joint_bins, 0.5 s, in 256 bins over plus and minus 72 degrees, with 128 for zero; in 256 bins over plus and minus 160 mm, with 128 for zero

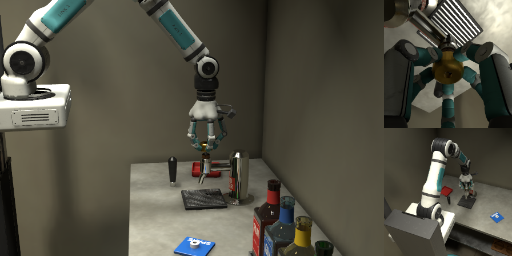R joints 4 37 104 0 39 -169, 589 -33 192, 0 0 -100, -97 25 0, 36, tips 0 -26 146, 24 -8 146, 16 20 146, -15 21 145, -25 -7 145. Torso joints 786. Camera 264 -1392 623, 19 95 -26, 98 -20 0

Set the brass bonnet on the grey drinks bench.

135 113 149 128 122 125 33 128 133 124 121 131 121 123 122 121 132 122 122 135 130 122 128
